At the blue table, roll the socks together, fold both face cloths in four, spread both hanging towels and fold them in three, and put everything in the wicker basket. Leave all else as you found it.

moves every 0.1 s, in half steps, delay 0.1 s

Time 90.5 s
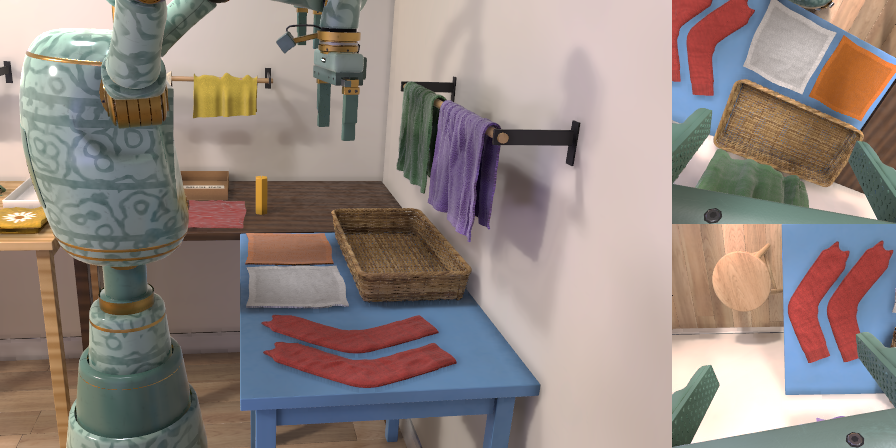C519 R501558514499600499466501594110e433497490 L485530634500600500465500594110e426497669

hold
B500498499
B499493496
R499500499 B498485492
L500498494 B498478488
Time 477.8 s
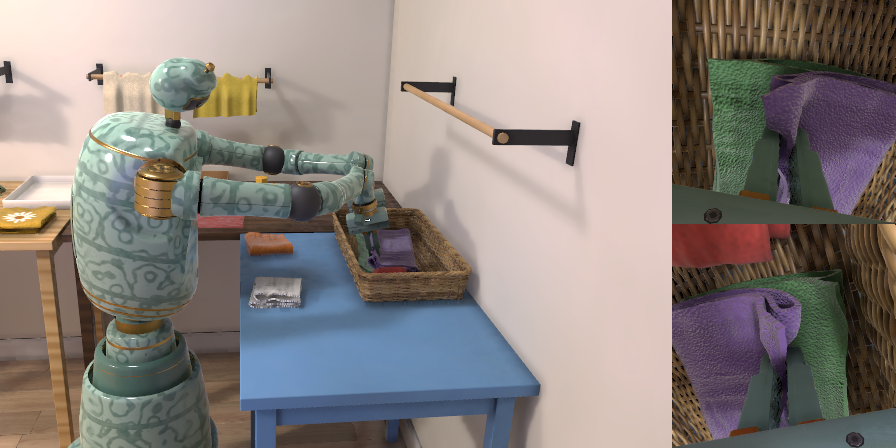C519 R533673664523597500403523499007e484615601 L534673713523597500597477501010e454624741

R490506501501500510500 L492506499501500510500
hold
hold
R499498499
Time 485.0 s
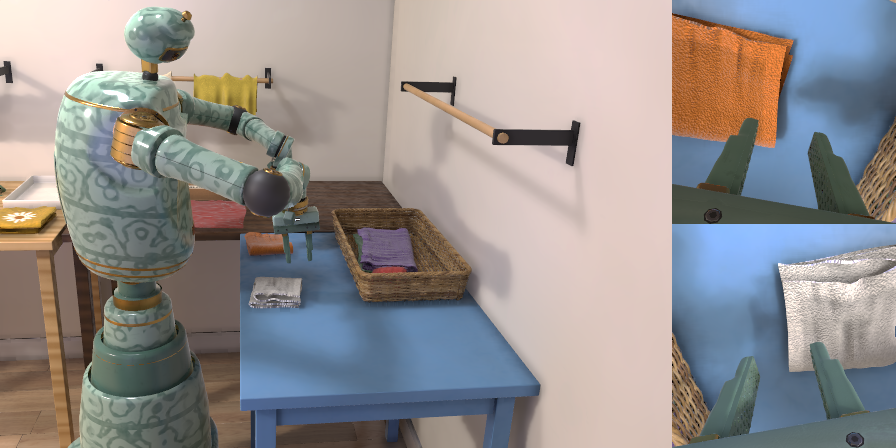C519 R483660621510599501402510484042e468594549 L469660705510599503597489524042e422597762

R499496501e494492500 Le496492498
hold
R500496500
hold
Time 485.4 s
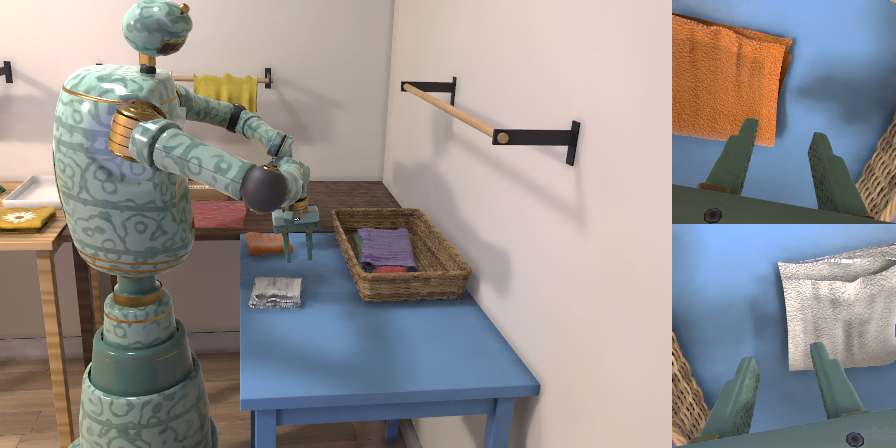C519 R482660621510599501402510484042e468593549 L469660705510599503597489524042e422596761

hold
hold
R497498500 L497498500
R492502499501500499500 L492502499
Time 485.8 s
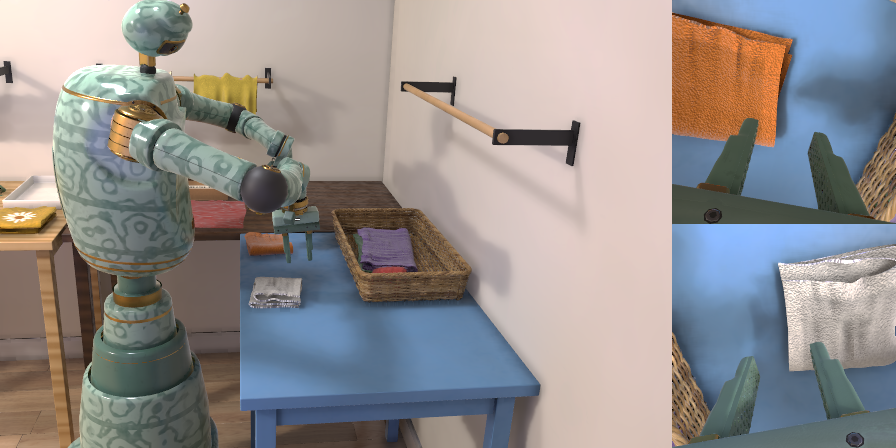C519 R483660621510599501402510484042e468593549 L469660705510599503597489524042e422596761

R485508498 L483508499499500499500
R469514495 L470514497
R456520493501500499500 L458520495
R445526492 L448524493
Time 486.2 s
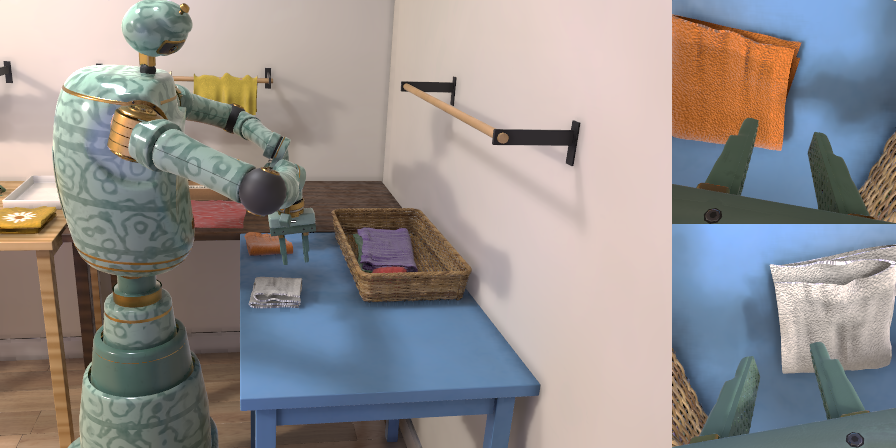C519 R479662621511599502402511485042e467594548 L466662705511599503597489524042e420597762

R442528492 L441528491500500497500
R440528492499500499500 L441530491
R440528492 L441530491
R444528494501500499500 L445526492
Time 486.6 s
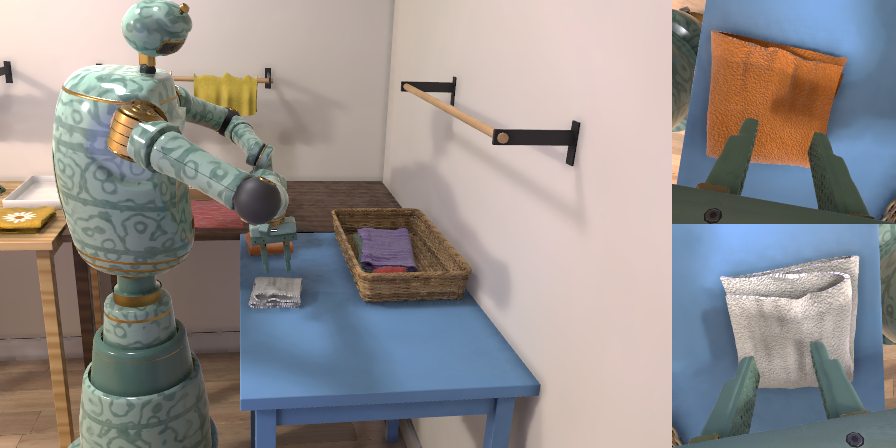C519 R466668619512599502402513485042e464600547 L453668703512599503596487524042e413601765

R452524494 L451522493
R463516495 L465516494500498497500
R476510497 L478512496
R489506499499500499500 L489506499500500500500
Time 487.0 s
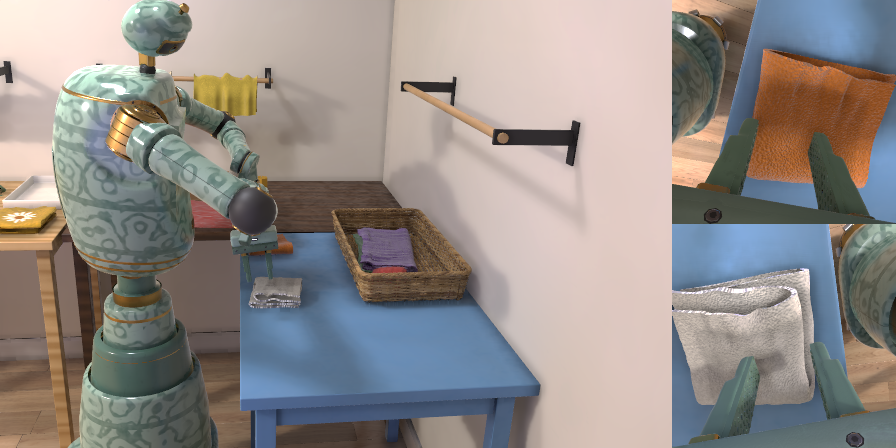C519 R457673618513599503402513485042e462604546 L444673701514599503596486524042e410604765

hold
hold
hold
hold
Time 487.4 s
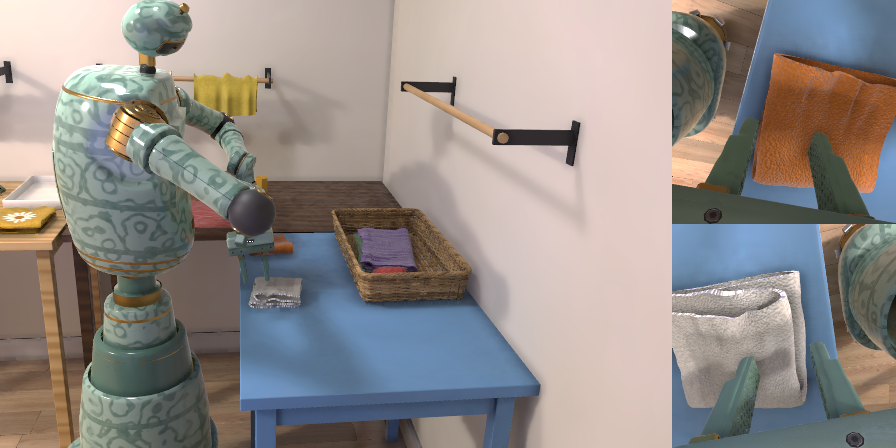C519 R456673618514599502402514485042e462604546 L443673701513599503596486524042e410604765

R500508500501504499500 L500508497500500497500
R501518501502506496503 L502518496502498496500
R501530501500508494500 L502530493502498496500
R503534503500508494500 L502536490500498494500
R503532503502508496500 L501532492
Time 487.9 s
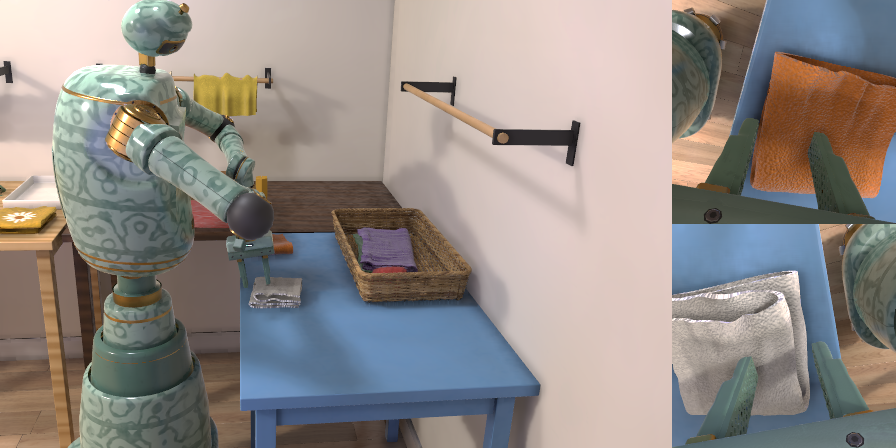C519 R457678618516599502402517489045e461608547 L444678700516599504596484525042e410608763

R501524501502508496500 L500522494502498496500
R500512500 L500512497
R500504500
hold
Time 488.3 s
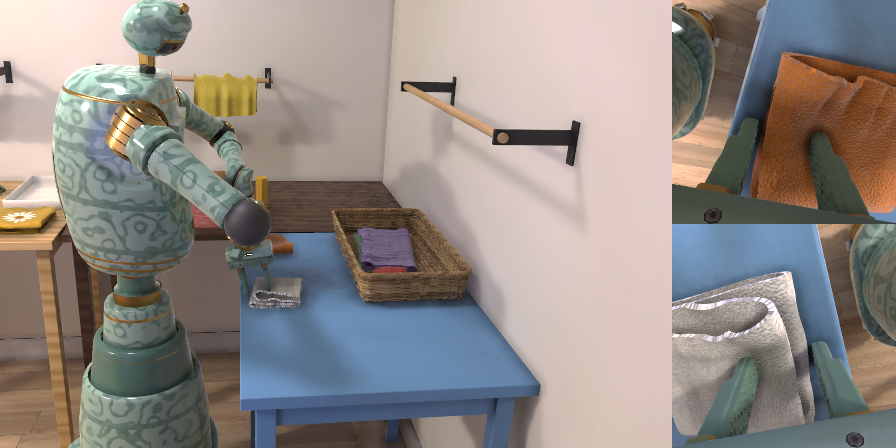C519 R457682618519598502402519494045e460610548 L444682699518598505595481526042e410610762

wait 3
R500502500 L501502499
hold
L500502500
R500502500500500500495 L500502500500500500494
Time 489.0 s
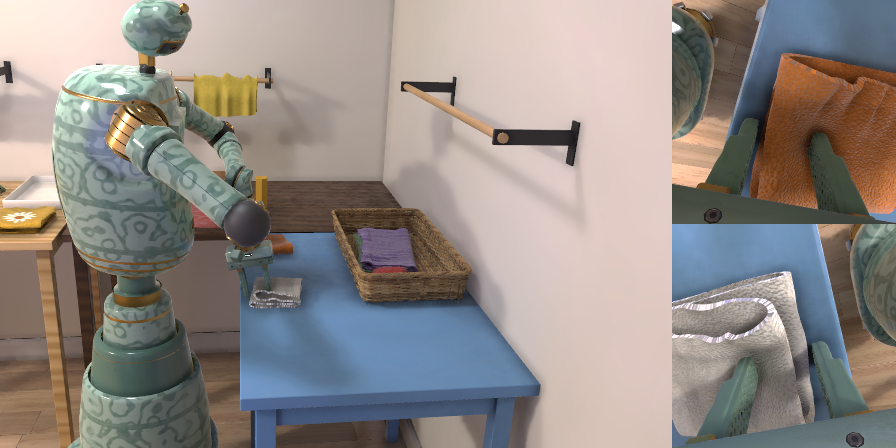C519 R457682618519598502402519494045e460610548 L444682699518598505595481526042e410610762

R503502500 L503504500
R506502500500500500489 L504502502500500500490
R508502501 L507502502
R508502501500500500490 L507504502499502501497
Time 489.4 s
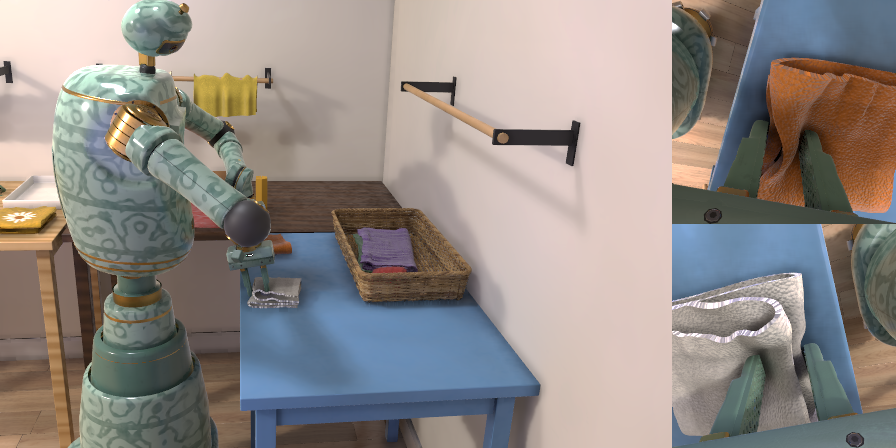C519 R458683618519598502402519493032e460610548 L445682699519598505595481526026e410610762

R510502499500500500490 L507502502
R508502501499500501494 L507502502500500500492
R508502501 L508504503
R508502501500500500490 L507504502500500500493
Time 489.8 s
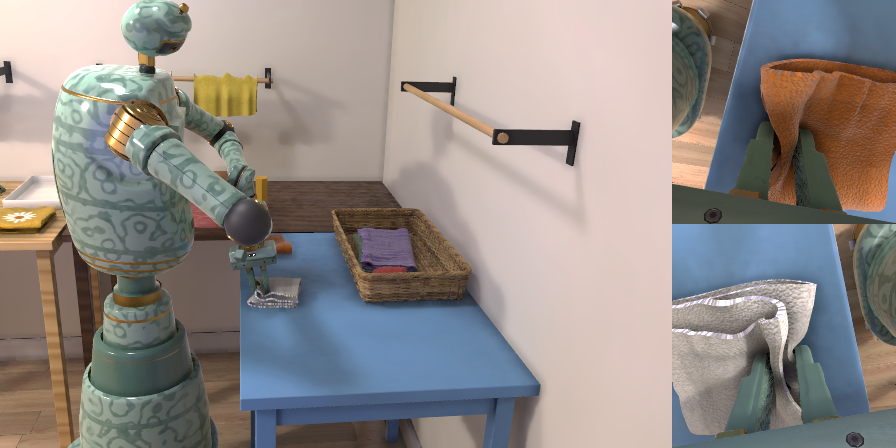C519 R459682618519598502402519493019e460610548 L446682700519598504595481525017e410610762

R511502501500500500490 L508504503
R511504501500500500493 L507504502501500501493
R508502501500500500493 L505504503501500501493
R506502500500500500493 L503504503499500501495
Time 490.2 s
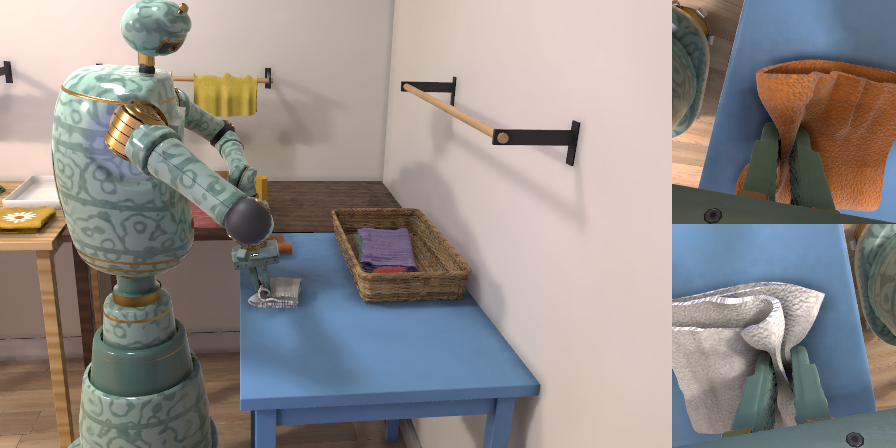C519 R461682619519598502402519493014e461609548 L447682700519598505595481525011e411610762

L503504503500500500495
L503504503500500500495
hold
hold
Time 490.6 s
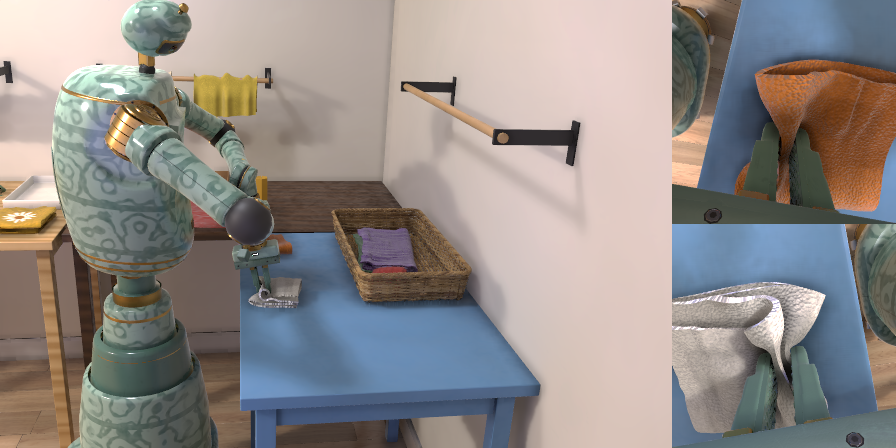C519 R461682619519598502402519493013e461609548 L448682700519598504595481525010e411609762

L501506501
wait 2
R506494500 L503496503501500499500
R508486501500502497500 L505488503
R511474501499502496500 L511476504502500496500
R511464501499500496500 L511464504502500496500
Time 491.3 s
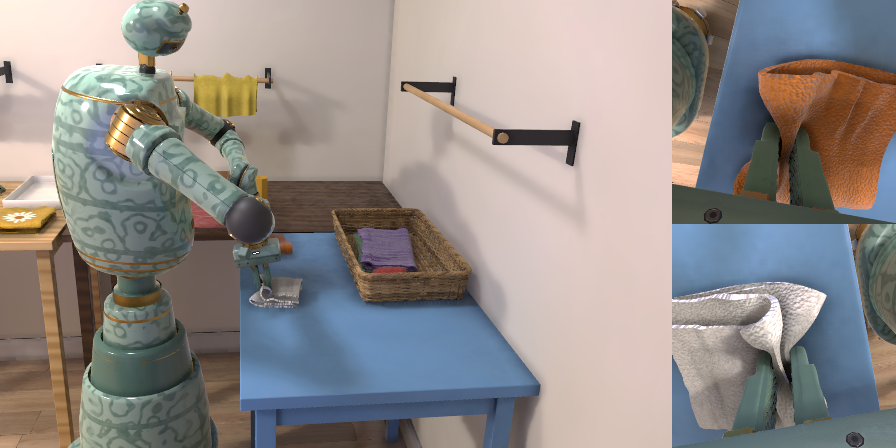C519 R462681619520598502402520494012e461608548 L448681700519598505595480525010e411609762

R513458502499500496500 L511458504502500496500
R513458502500500494500 L511458504502500496500
R511466501 L510466502502500496500
R507476499500500497500 L506476500503500497500
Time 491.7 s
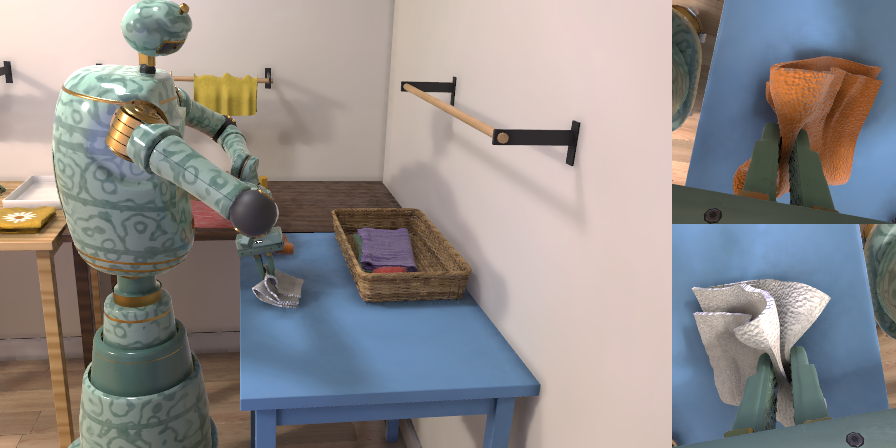C519 R465672619523597502403523494012e463603548 L451672701522597506594477525010e412605764

R503488500 L503488500
hold
L500500500
hold
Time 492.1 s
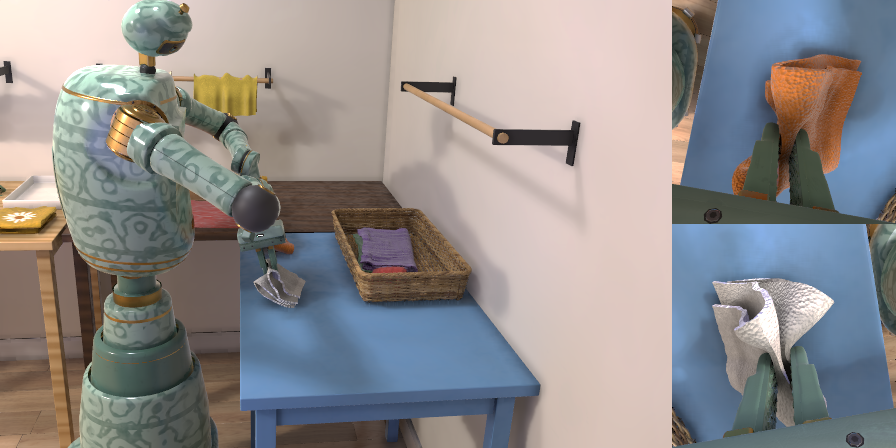C519 R466669619524597502403524494012e464602548 L452670701523597507594476525010e413604763

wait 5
R503492500499500496500 L504490502502502496500
R507482502501500492500 L510480502502502493500
R515468505501500492500 L518468503501504492500
R522456507501502492500 L524456506501504492500
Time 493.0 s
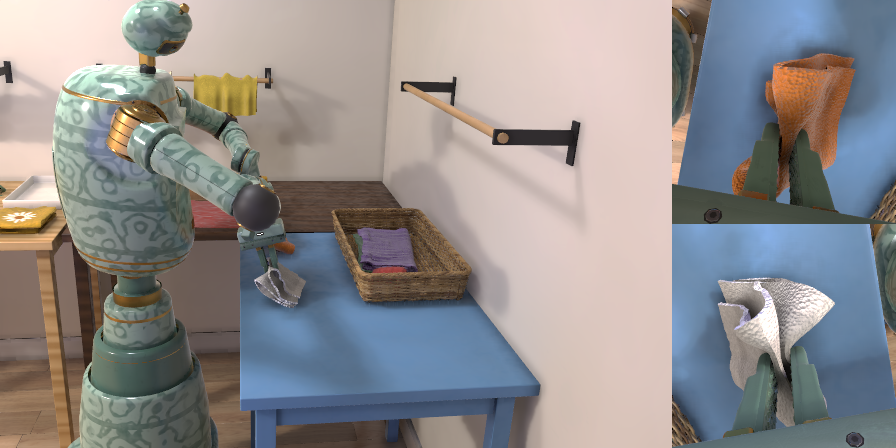C519 R466667619527596502404527494012e465601548 L453667701526596507593474524010e413603764

R526448509499502493500 L529446506503504492500
R528444510499500493500 L532444506502504493500
R529444512502500493500 L534446505502504493500
R531446510501502492500 L534448508502504493500
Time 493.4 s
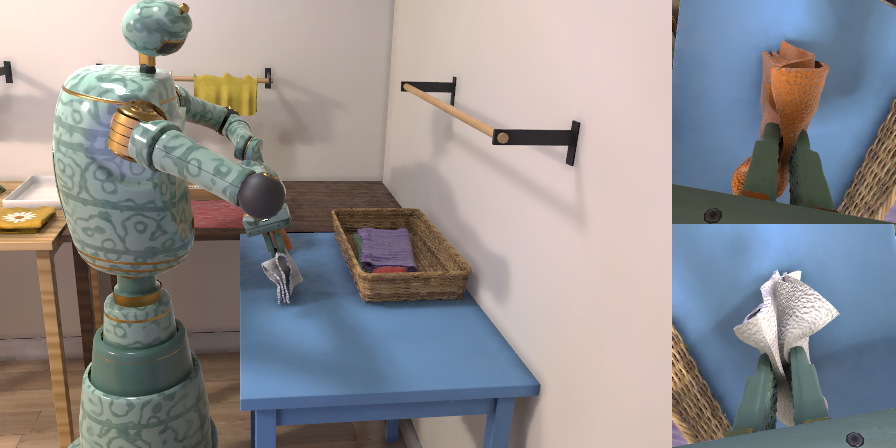C519 R472658621531595501405531495012e467595550 L459658702530595507593469521010e415599765

R532450515499502490500 L535448506502504490500
R531452520501502489500 L538450507502506487500
R531452529501502489500 L541452504502508487500
R532450533501502486500 L542452503502508487500
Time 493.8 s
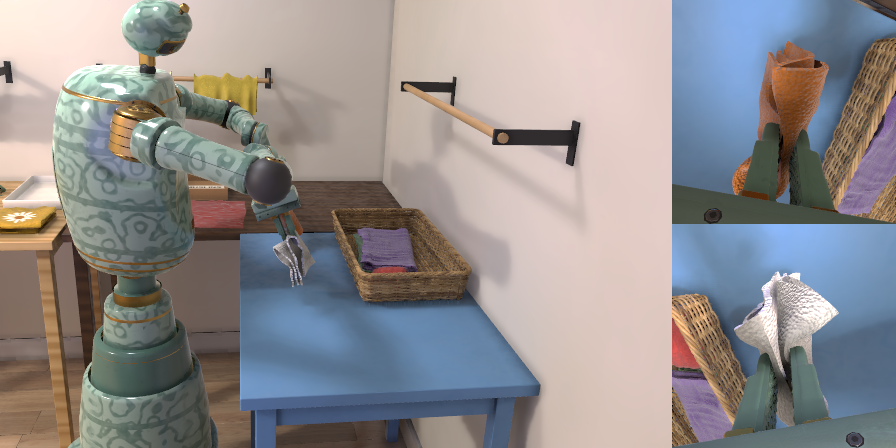C519 R479646625538592502408538497012e471587554 L467646704537592507591462517010e417593766

R533452540501502486500 L544452504502508487500
R534456545501502486500 L545456506502508487500
R533462546499502487500 L548462506501506486500
R534470547501502489500 L549468507501506486500
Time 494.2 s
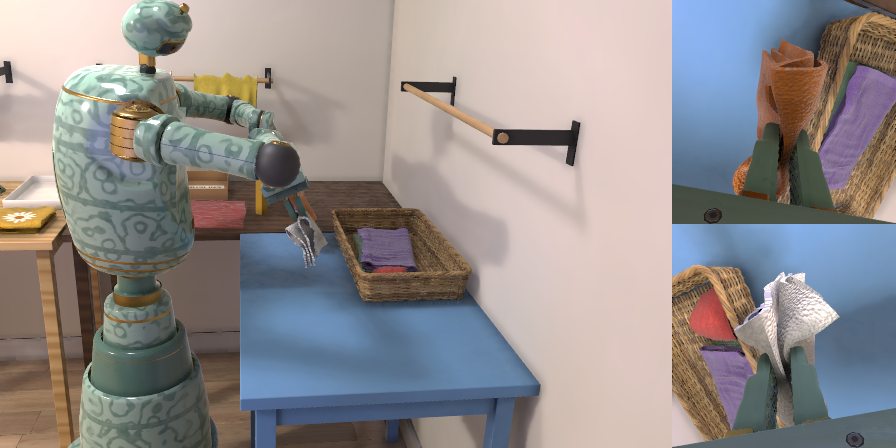C519 R485637632546589501411546498012e474582561 L476637705544589506589455512010e418590766

R536476553502502487500 L552476507501508486500
R539480559501502486500 L558480508501510486500
R543482566501502486500 L562482509501508486500
R545482572501502486500 L564484512501508486500
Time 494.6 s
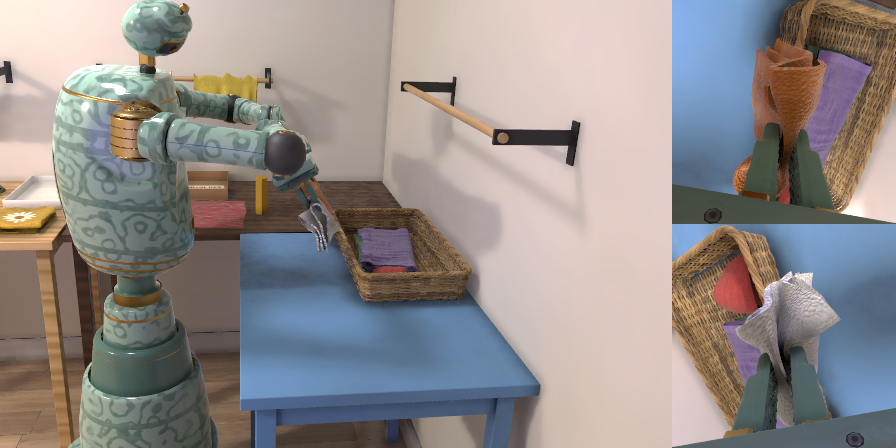C519 R493632644553585500415553500012e476579572 L487632706552585504585447507010e419590765

R544484571501502486500 L563486511501508486500
R539488562501502486500 L556486509501510486500
R530490549502502487500 L544488507501510486500
R519492534501502489500 L528492505499508487500
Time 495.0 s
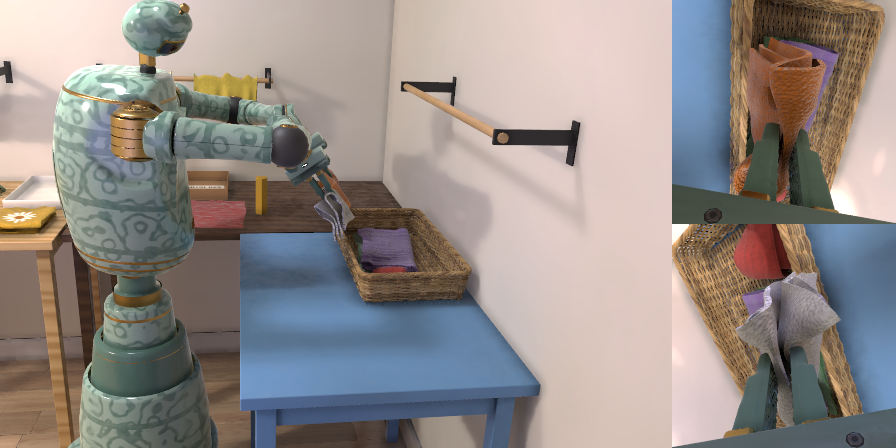C519 R503629659561579499421561501012e476579589 L501629709561579501579439501010e421591764

R509496516501500492500 L513496502501504492500
L503498500
hold
hold
